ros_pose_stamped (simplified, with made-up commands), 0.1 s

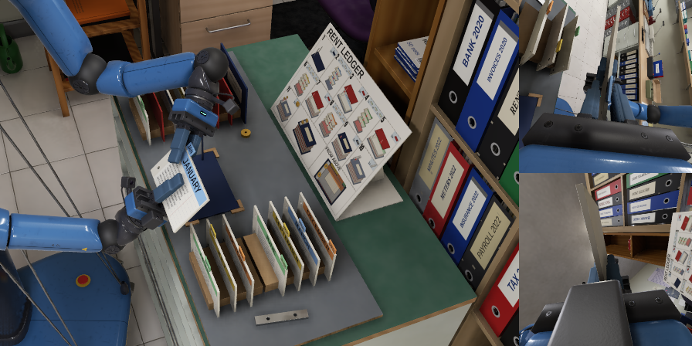R 455 -140 239, 71 13 69, 66 20 -72, 9. L 451 -87 250, -27 -83 -48, -66 -20 72, 22. Base. Camera 552 -1041 1309, 5 66 -75, 100 -2 5
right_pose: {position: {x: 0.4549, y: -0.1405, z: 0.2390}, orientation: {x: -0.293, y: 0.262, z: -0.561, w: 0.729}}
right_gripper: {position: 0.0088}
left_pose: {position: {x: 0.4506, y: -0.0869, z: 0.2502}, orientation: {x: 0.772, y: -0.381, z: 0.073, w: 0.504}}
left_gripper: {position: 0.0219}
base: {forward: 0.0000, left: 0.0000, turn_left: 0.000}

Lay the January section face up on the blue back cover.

right_pose: {position: {x: 0.4483, y: -0.1400, z: 0.2308}, orientation: {x: -0.297, y: 0.265, z: -0.560, w: 0.727}}
right_gripper: {position: 0.0000}
left_pose: {position: {x: 0.4571, y: -0.0803, z: 0.2569}, orientation: {x: 0.772, y: -0.381, z: 0.073, w: 0.504}}
base: {forward: -0.0001, left: 0.0000, turn_left: -0.001}
